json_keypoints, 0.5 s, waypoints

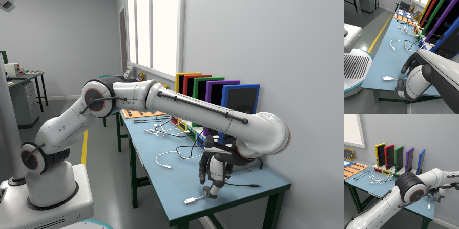R 495 -352 43, -24 10 -97, 40 92 0, 11, tips 25 43 154, 25 90 156, 9 62 105, -14 57 94, -30 56 84. Base. Camera 149 -748 452, 47 83 -30, 88 -48 2
{"arm": {"points": [523.2, -363.6, 159.2, 488.4, -365.7, 43.3, 500.8, -337.4, 43.2], "thumb": [24.8, 43.4, 154.4], "index": [25.2, 89.6, 156.5], "middle": [9.2, 61.8, 105.4], "ring": [-13.9, 57.1, 94.2], "little": [-30.3, 55.5, 84.4]}, "base": [0.0, 0.0, 0.000]}

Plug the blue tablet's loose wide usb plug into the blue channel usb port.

{"arm": {"points": [509.0, -357.6, 149.5, 475.2, -358.9, 33.5, 485.5, -333.5, 33.5], "thumb": [24.8, 47.4, 153.4], "index": [25.2, 86.6, 155.5], "middle": [9.2, 61.8, 104.0], "ring": [-13.9, 57.1, 92.2], "little": [-29.7, 56.0, 84.0]}, "base": [0.2, 0.0, 0.000]}
